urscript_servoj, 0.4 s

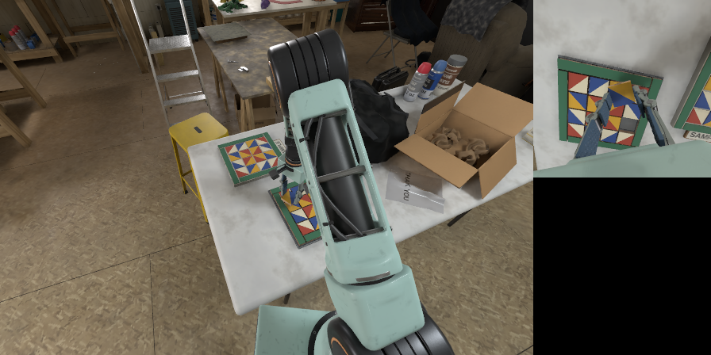R joints -25 51 -17 101 25 33 27, 517 100 85, -1 0 -100, 57 82 -1, 47. Torso joints 407. Base. Camera -3 142 799, 64 6 -77, 9 -100 0
servoj([-0.4337, 0.8884, -0.3037, 1.7563, 0.4417, 0.5745, 0.4703])
rq_move(168)
set_torso([0.407])
set_base([0.000, 0.000, 0.0000])

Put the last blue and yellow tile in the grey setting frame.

servoj([-0.3215, 1.0789, -0.4166, 1.4459, 0.5559, 0.7383, 0.7009])
rq_move(175)
set_base([0.000, 0.000, 0.0002])
